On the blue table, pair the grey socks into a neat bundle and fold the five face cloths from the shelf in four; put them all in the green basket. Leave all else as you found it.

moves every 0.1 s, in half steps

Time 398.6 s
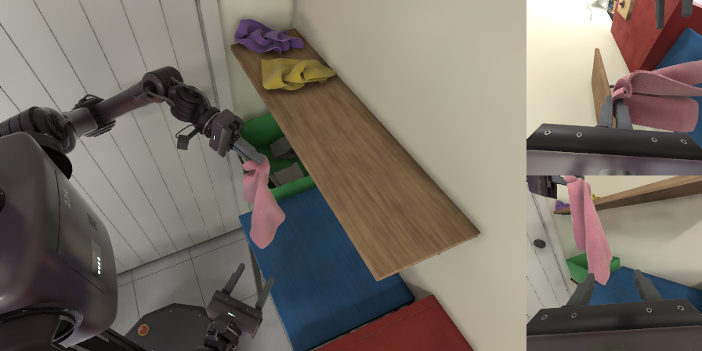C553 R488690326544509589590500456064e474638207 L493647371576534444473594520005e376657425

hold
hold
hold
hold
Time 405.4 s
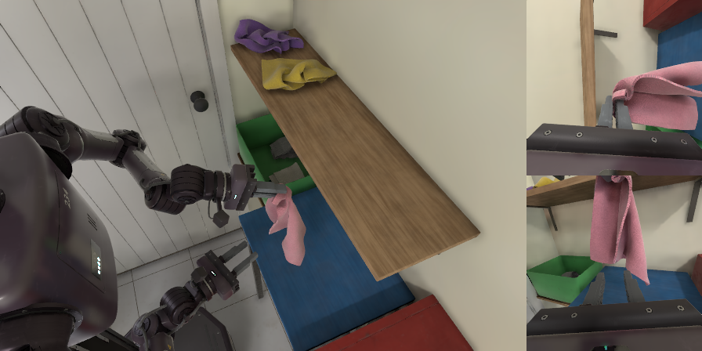C553 R483703346575508566566500425031e459677236 L505661362593534512466594496005e395673409

hold
hold
hold
hold
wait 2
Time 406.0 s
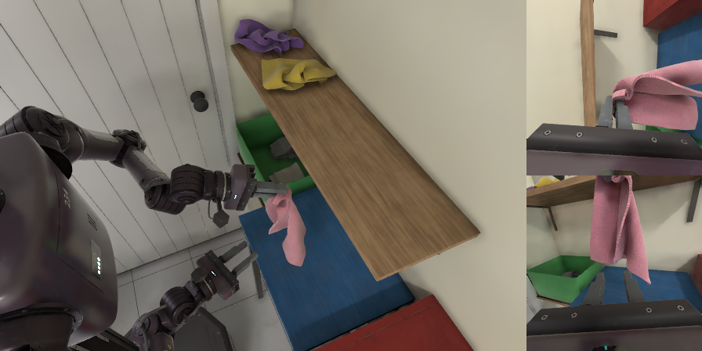C553 R483703346575508566566500425031e459677236 L505661362593534512466594496005e395673409

hold
R505498504499502502500
R513496512499504502500e491508507
R522494522497506501500e480516513
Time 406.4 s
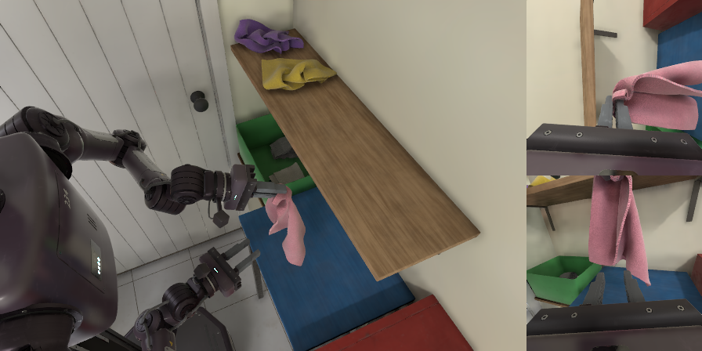C553 R486702348576509564565501424031e458678236 L505661362593534512466594496005e395673409

R526494526497510503500e475520520
R531494525497510503500e476518527
R531498525497510503500
R532500523
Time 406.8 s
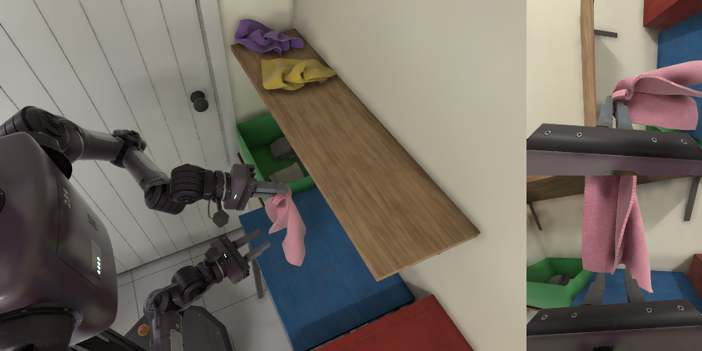C553 R493702354580512558559500419031e453682242 L505661362593534512466594496005e396673409

R532500523500502500500
R530500521
R527500517
R521502513
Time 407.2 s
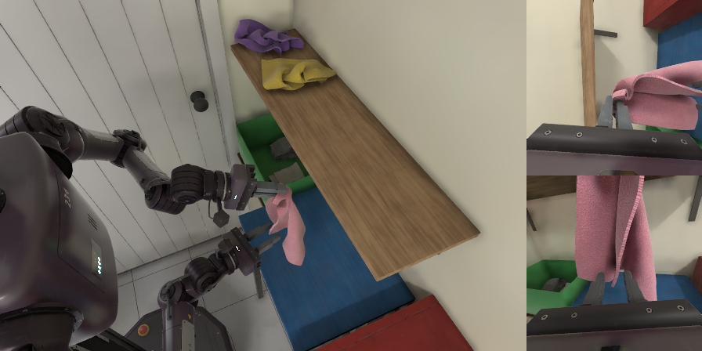C553 R499702359580512558559500419031e455682246 L505661362593534512466594496005e396673409

R512500507
R506498502
hold
hold
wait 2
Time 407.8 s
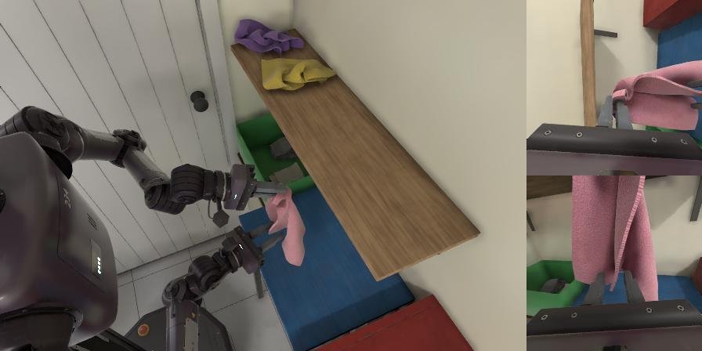C553 R501702360580512558559500419031e456682247 L505661362593534512466594496005e396673409

hold
R498500499500500500469
hold
hold
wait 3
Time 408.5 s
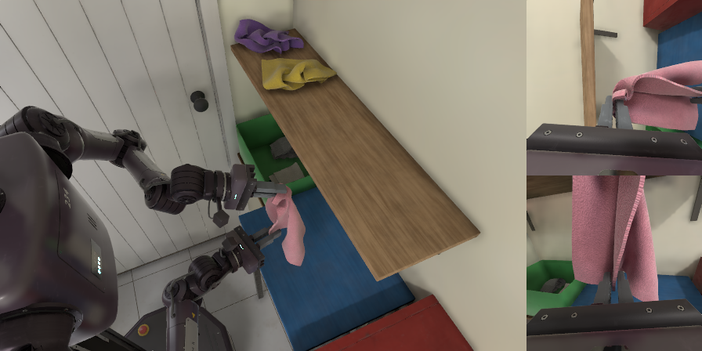C553 R501702360580512558559500419004e456682247 L505661362593534512466594496005e396673409

hold
hold
hold
hold
